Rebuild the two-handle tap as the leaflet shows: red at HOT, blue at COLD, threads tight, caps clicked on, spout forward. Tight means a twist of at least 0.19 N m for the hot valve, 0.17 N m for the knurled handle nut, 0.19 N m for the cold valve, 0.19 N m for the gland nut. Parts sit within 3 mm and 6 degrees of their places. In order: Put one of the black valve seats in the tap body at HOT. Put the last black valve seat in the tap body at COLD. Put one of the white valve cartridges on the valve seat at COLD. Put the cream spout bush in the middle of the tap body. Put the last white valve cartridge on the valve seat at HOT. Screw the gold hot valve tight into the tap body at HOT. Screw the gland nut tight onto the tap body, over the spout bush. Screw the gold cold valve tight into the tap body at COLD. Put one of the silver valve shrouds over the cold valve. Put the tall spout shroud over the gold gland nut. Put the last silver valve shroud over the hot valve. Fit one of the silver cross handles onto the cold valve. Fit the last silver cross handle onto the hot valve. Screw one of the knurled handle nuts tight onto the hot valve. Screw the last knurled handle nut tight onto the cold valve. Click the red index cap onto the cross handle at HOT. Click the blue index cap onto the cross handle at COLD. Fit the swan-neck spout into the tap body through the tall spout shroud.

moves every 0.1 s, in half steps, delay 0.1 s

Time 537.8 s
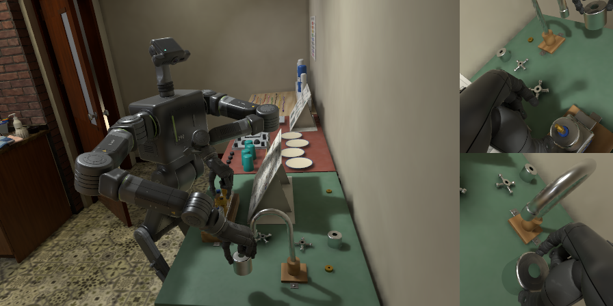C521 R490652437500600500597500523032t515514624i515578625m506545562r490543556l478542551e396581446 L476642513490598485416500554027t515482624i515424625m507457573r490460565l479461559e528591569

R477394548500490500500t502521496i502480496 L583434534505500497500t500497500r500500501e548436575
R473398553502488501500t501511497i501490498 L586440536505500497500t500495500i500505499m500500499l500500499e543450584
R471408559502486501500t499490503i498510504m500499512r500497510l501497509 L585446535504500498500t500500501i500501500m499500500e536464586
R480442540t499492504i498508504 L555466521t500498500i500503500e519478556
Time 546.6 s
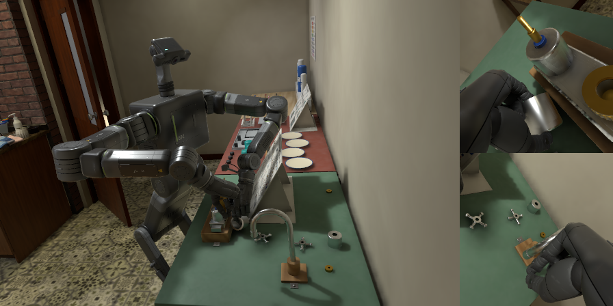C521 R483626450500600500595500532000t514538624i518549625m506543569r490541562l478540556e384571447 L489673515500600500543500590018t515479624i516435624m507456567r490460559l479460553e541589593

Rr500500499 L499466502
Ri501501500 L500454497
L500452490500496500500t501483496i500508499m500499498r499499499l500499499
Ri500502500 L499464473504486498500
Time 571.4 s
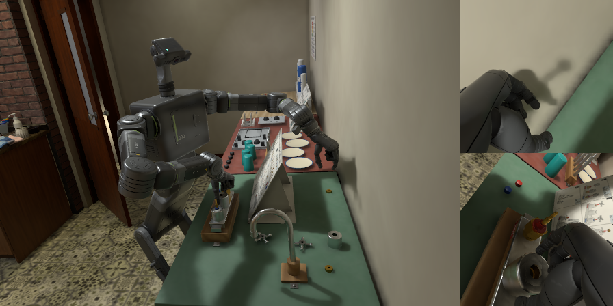C521 R473657533500600500531500595045t516505624i515587626m506544568r490542559l478541553e423590450 L580635533500600499416500554021t515478624i515428625m506457575r490460566l479461560e545589626

Rm500500505l500500503
Rt500501500r500500502l500500502
hold
Rr500500502
Rr500500502l501500501
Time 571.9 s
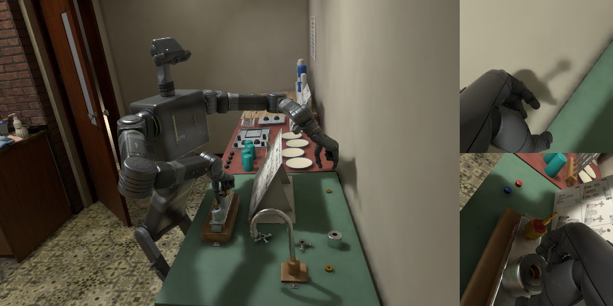C521 R473657533500600500531500595044t515506624i515588626m506543574r490541564l478540558e423590450 L580635533500600499416500554021t515478624i515428625m506457575r490460566l479461560e545589626

R500480500r500500502l501499502
R503450497500502500500t500506500i501495500m500500499r500500501l501499501
R516428490500512503500t500502500i500499500m500500501r500500501
R540422479502528507500t500504500i500497500m500501500
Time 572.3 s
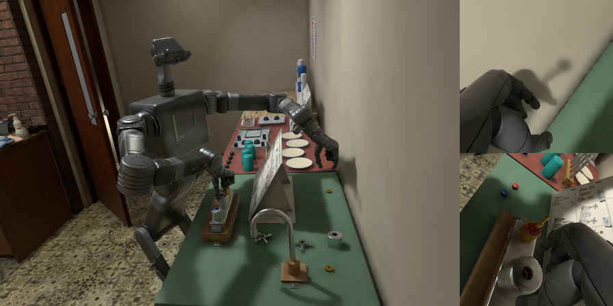C521 R475649532499600500534500594040t515509624i515585626m506543574r490540566l479539559e422585449 L580635533500600499416500554021t515478624i515428625m506457575r490460566l479461560e545589626

R562436465505542509500t500499500i499500500m500500501
R576458456507552511500e503474500
R582478453507558511500e509482502
R586490451508558509500e515488504
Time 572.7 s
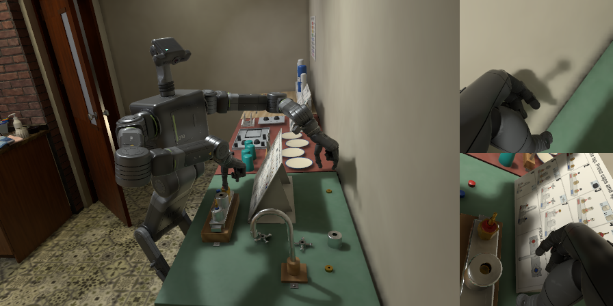C521 R490639524493600506565500576040t515509624i514585626m506543575r490540566l479539559e423579449 L580635533500600499416500554021t515478624i515428625m506457575r490460566l479461560e545589626

R583498451509558508500
R584504450509560508500
R583510451511560506500
R582516450512560504500
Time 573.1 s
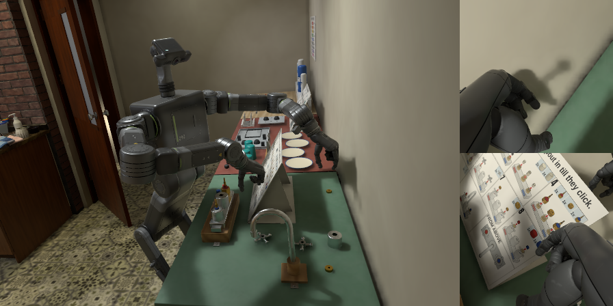C521 R508640514491598518591500542040t515509624i514585626m506543575r490540566l479539559e427580450 L580635534500600499416500554021t515478624i515428625m506457575r490460566l479461560e545589626

R582520450513560503500
R580522452513558500500e528514513
R580524452513558500500
R579528453511558499500
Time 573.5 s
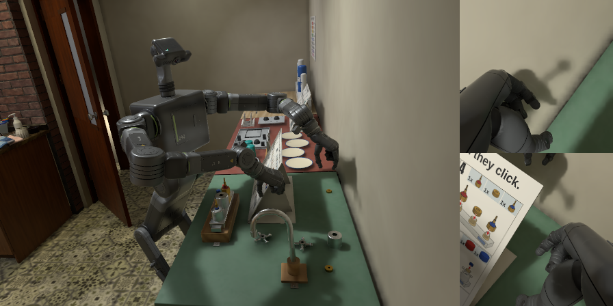C521 R523644504498596528600500505040t515509624i514585626m506543575r490540566l479539559e431582452 L580635533500600499416500554021t515478624i515428625m506457575r490460566l479461560e545589626

R579532453513558497500
R576532454511558496500
R575532455509558495500
R574534457511558493500e544540535
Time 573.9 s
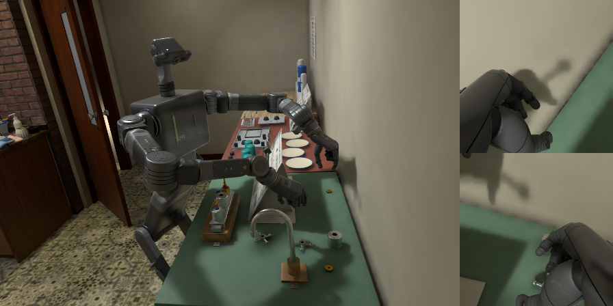C521 R543651493515592535591501459040t515509624i514585626m506543575r490540566l479539559e440591458 L580635533500600499416500554021t515478624i515428625m506457575r490460566l479461560e545589626

R574538457510556490500e548544542
R575542458508556491500e551548552
R574546460508556491500e555552563
R574548460506556489500e560548575
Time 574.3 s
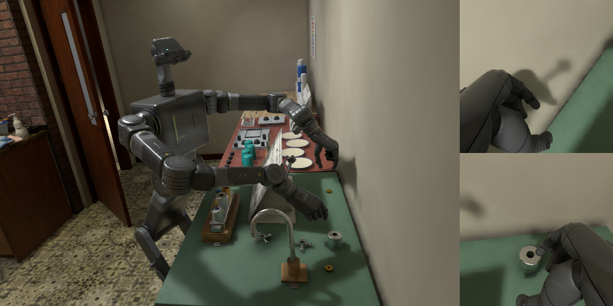C521 R560659484534588532568501427040t515509624i514585626m506543575r490540566l479539559e451600468 L580635534500600499416500554021t515478624i515428625m506457575r490460566l479461560e545589626

R562552465505548491500
R542552477503534493500
R523540488502522494500
hold
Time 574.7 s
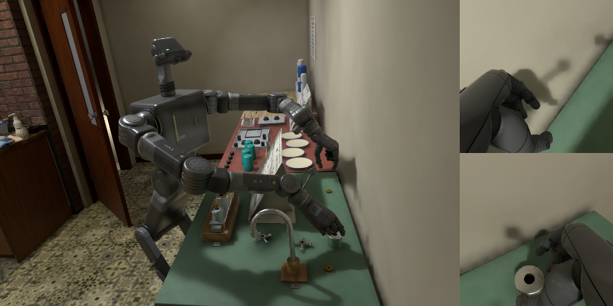C521 R570670478546585525546501411040t515509624i514585626m506543575r490540566l479539559e460608481 L580635534500600499416500554021t515478624i515428625m506457575r490460566l479461560e545589626

hold
hold
R497500500
hold
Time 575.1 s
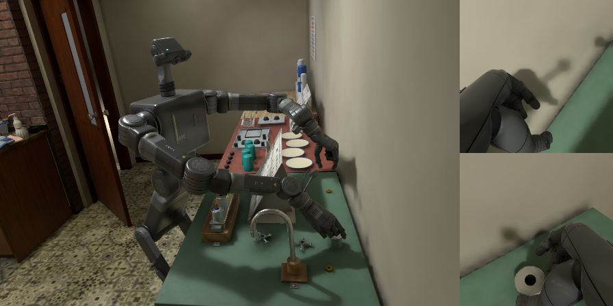C521 R570670477547585524545501411040t515509624i514585626m506543575r490540566l479539559e460608482 L580635534500600499416500554021t515478624i515428625m506457575r490460566l479461560e545589626

hold
R495512503
R494524508
R494528508
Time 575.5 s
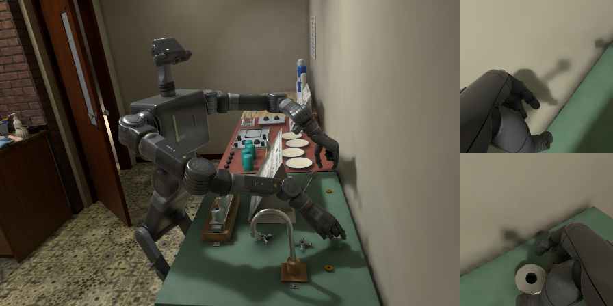C521 R570673478546585524545501411040t515509624i514585626m506543575r490540566l479539559e460610483 L580635534500600499416500554021t515478624i515428625m506457575r490460566l479461560e545589626

R495524503498500499500
R496514499
hold
R497498500
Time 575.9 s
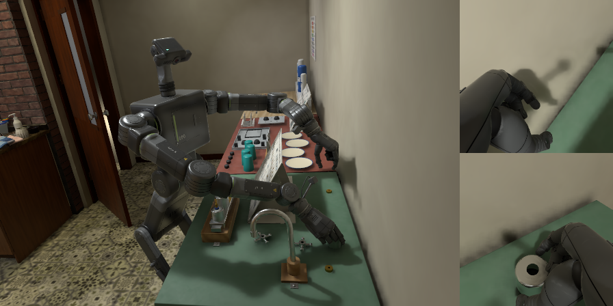C521 R570677478547585524545500411040t515509624i514585626m506543575r490540566l479539559e461612485 L580635534500600499416500554021t515478624i515428625m506457575r490460566l479461560e545589626

Rt500502500i501498500
Rt500504500i501496500
hold
Rt500504500i500495500
Rt500504500i500495500
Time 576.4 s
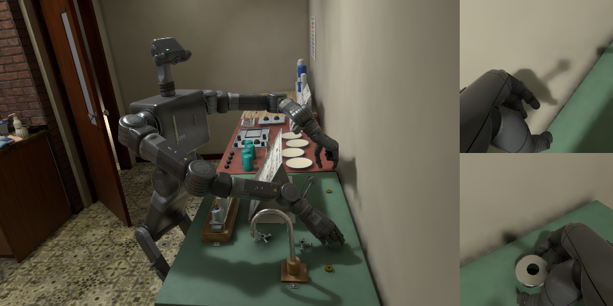C521 R570677479547585524545500411034t515512624i515580626m506543575r490540566l479539559e461612485 L580635534500600499416500554021t515478624i515428625m506457575r490460566l479461560e545589626

Ri500495500
Rt500504500i500495500
Rt500504500i500495500
Rt500502500i500497500m500500499
Rt501509499i501490498m500500497r500500498l500500499
Rt501515497i502484496r500500497l500500497
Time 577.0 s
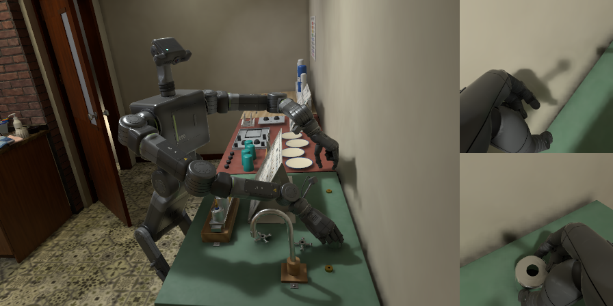C521 R570677479547585524545500411029t515516625i515575626m506543574r490540566l479539559e461612485 L580635534500600499416500554021t515478624i515428625m506457575r490460566l479461560e545589626

Rt501517497i502483496m500500497
Rt501519497i501483497m500500497r500500497l501500497
Rm500500497r500500497
Rm500500497l501501498
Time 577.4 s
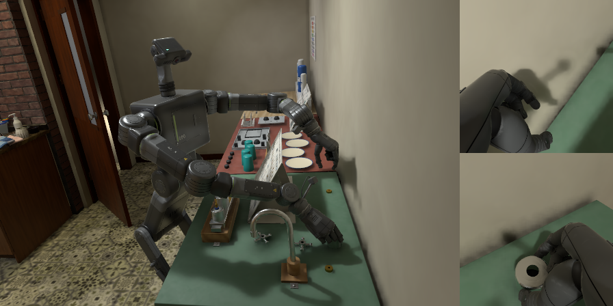C521 R570677479547585524545500411027t515516624i515574625m506543570r490540562l479539556e461612485 L580635534500600499416500554021t515478624i515428625m506457575r490460566l479461560e545589626

Ri502482496m500500497r500500497l500500498
hold
Rm500500497r499500497l500500498
hold
R496496499m500500497r500501498l500501499
hold
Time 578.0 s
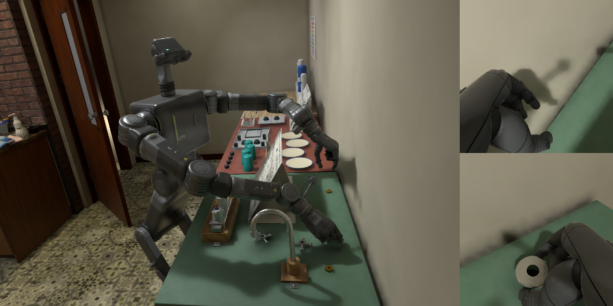C521 R570677479547585524545500411027t515517624i514574625m506544565r490540558l479539553e461612485 L580635534500600499416500554021t515478624i515428625m506457575r490460566l479461560e545589626

hold
Ri503482496m500502499r499501499l500501499
hold
hold
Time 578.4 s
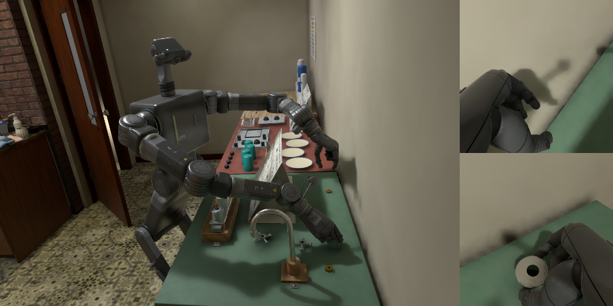C521 R570677478547585524545500411028t515517624i515574625m506545563r490542557l478541551e460612485 L580635534500600499416500554021t515478624i515428625m506457575r490460566l479461560e545589626

R496458499r500502499l500501499
R494418501500498500500e494458459
R493390502500496500500e489444450
R488388506500492500500e489442453
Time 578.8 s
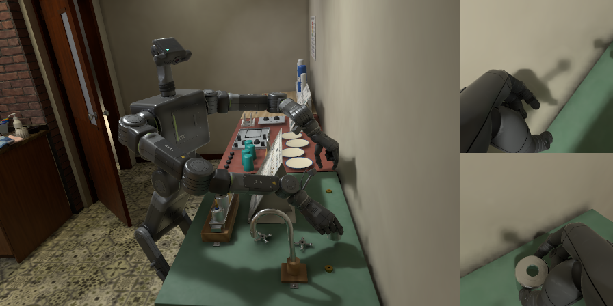C521 R570666479547585524546499411028t515517624i515574625m506545563r490543556l478542551e459608480 L580635534500600499416500554021t515478624i515428625m506457575r490460566l479461560e545589626

R485386509502488501500
R483382512502484501500
R475388518500480500500
R470392522500474500500e473446460
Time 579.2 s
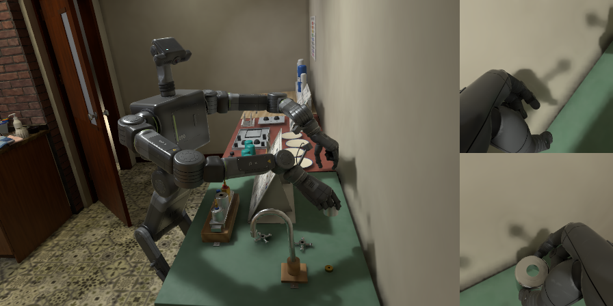C521 R566640482544585529556500417028t515517624i515574625m506545563r490543556l478542550e454594468 L580635534500600499416500554021t515478624i515428625m506457575r490460566l479461560e545589626

R462396528500468500500e467448461
R457404534502464501500e466452465
R448414542502458501500e461458466
R442426546500456500500
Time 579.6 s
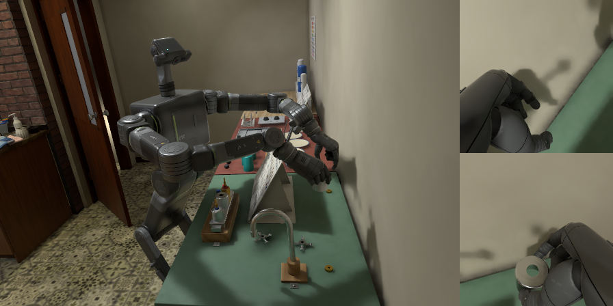C521 R559622488536585537572500430028t515517624i515574625m506545563r490543556l478542550e449586462 L580635534500600499416500554021t515478624i515428625m506457575r490460566l479461560e545589626

R436438551500454500500
R432448555502452501500
R427460559502450501500
R425468560501452498500
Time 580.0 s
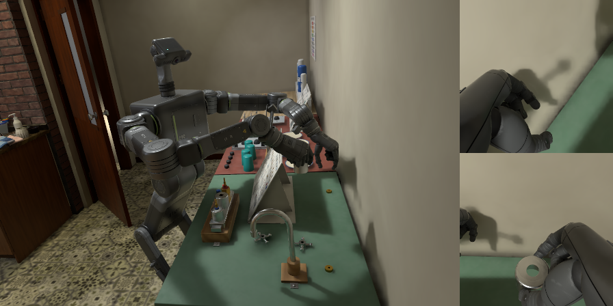C521 R545611500522586547591500458028t515517624i515574625m506545563r490543556l478542550e441580457 L580635534500600499416500554021t515478624i515428625m506457575r490460566l479461560e545589626

R423478564501452498500e473500486
R421486565502452501500e474498487
R420494564502454501500
R419500565502456501500
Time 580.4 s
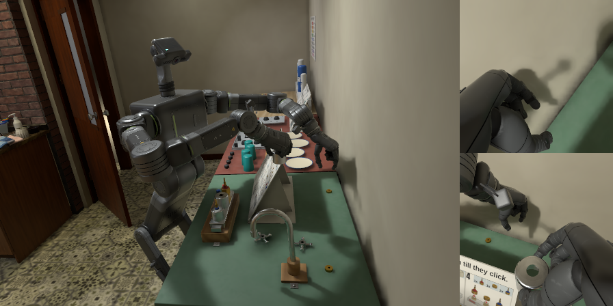C521 R527607515503586552600500494028t515517624i515574625m506545563r490543556l478542550e433580453 L580635534500600499416500554021t515478624i515428625m506457575r490460566l479461560e545589626

R417506567502456501500
R417510567502458501500
R417516567500460500500
R416520568500460500500e499516502
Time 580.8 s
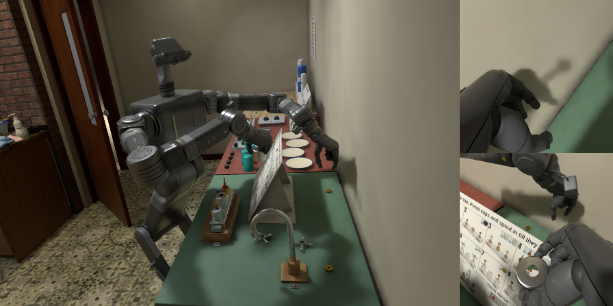C521 R510609529488586550597500524028t515517624i515574625m506545563r490543556l478542550e430584452 L580635534500600499416500554021t515478624i515428625m506457575r490460566l479461560e545589626

R417526567502460501500e499520502
R419532565502464501500e502524504
R419538565502464501500e507532508
R420546564502466501500e510534510
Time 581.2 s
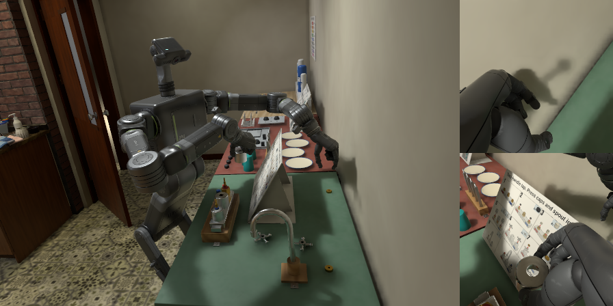C521 R492616543474585545587500549028t515517624i515574625m506545563r490543556l478542550e430589452 L580635534500600499416500554021t515478624i515428625m506457575r490460566l479461560e545589626

R427556559500470500500e508534509
R434566552500474500500
R450576539500480500500
R468578523500488500500
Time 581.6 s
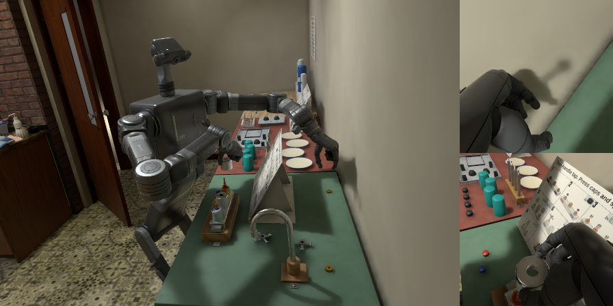C521 R479630554466585540576500565028t515517624i515574625m506545563r490543556l478542550e432597455 L580635534500600499416500554021t515478624i515428625m506457575r490460566l479461560e545589626

R484568510500494500500
R493556502
R497546500
R498544499
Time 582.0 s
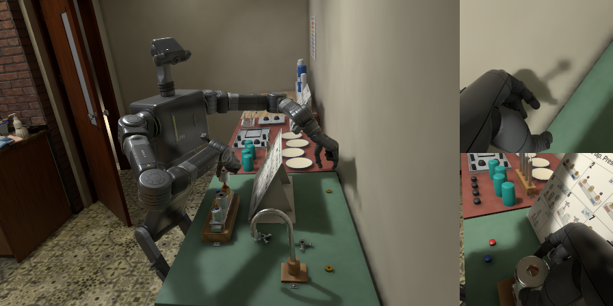C521 R477642555465585539574500567028t515517624i515574625m506545563r490543556l478542550e431604456 L580635534500600499416500554021t515478624i515428625m506457575r490460566l479461560e545589626

R498538499
R497528500
R497514500
hold
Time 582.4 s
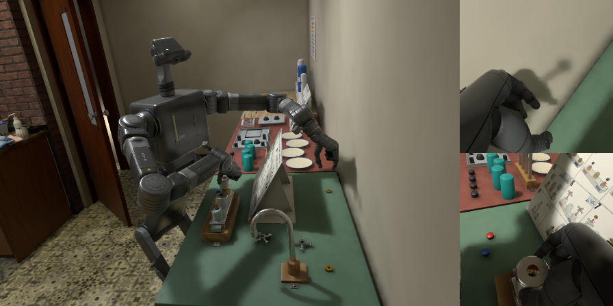C521 R477650555465585539574500567028t515517624i515574625m506545563r490543556l478542550e429608457 L580635534500600499416500554021t515478624i515428625m506457575r490460566l479461560e545589626

hold
R498510499
R498524499
R497528500
R497524500
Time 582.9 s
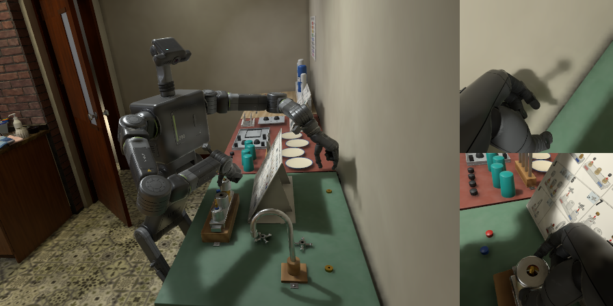C521 R477652555465585539574500567028t515517624i515574625m506545563r490543556l478542550e428610458 L580635534500600499416500554021t515478624i515428625m506457575r490460566l479461560e545589626

R497514500
hold
hold
hold
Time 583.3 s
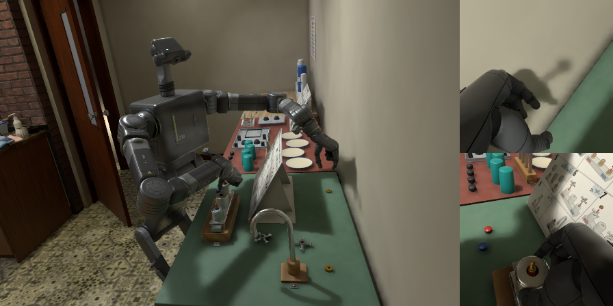C521 R477656555465585539574500567028t515517624i515574625m506545563r490543556l478542550e428611459 L580635534500600499416500554021t515478624i515428625m506457575r490460566l479461560e545589626

R497498500
R496500499
R496504499e501496498
R497506500
R497508500
R497508500
